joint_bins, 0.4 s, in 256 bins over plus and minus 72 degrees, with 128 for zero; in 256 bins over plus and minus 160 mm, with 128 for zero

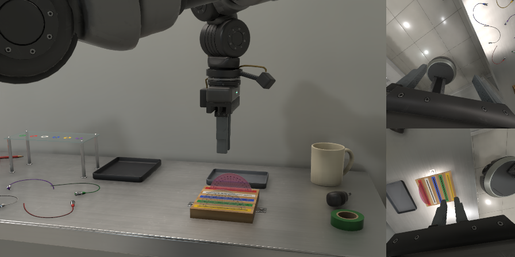R joints 4 104 -13 94 -80 14 48, 325 -675 153, 0 1 -100, -70 71 0, 18. L joints 138 -16 -131 75 -44 57 -172, 525 -54 315, 0 0 -100, 0 -100 0, 110. Torso joints 694. Camera -354 -195 360, 84 -51 -20, -52 -86 -1

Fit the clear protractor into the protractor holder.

done
